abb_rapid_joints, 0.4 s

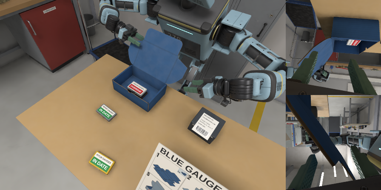R joints 116 72 -83 130 156 -39 -85, 387 -113 199, -7 98 -21, -97 -11 -23, 62. L joints 116 69 -73 102 138 -75 -71, 481 247 176, -7 -81 -58, 98 -15 9, 56. Torso joints 312. Base. Camera 1000 362 712, -50 -37 -79, -62 79 3
T_ROB_R: MoveAbsJ [116.1,71.9,-82.6,129.7,156.5,-38.6,-84.5], vmax, fine, tool0;
T_ROB_R: g_MoveTo 62.1;
T_ROB_L: MoveAbsJ [116.3,69.0,-72.6,101.9,138.2,-75.1,-70.7], vmax, fine, tool0;
T_ROB_L: g_MoveTo 56.5;
Set_torso [312.2];
Set_base [0.0,0.0,0.0];

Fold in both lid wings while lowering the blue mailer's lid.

T_ROB_R: MoveAbsJ [128.6,62.8,-85.4,129.4,136.0,-34.8,-53.3], vmax, fine, tool0;
T_ROB_R: g_MoveTo 31.0;
T_ROB_L: MoveAbsJ [109.8,77.1,-71.3,111.4,148.1,-63.8,-71.6], vmax, fine, tool0;
Set_base [0.1,-0.1,0.0];
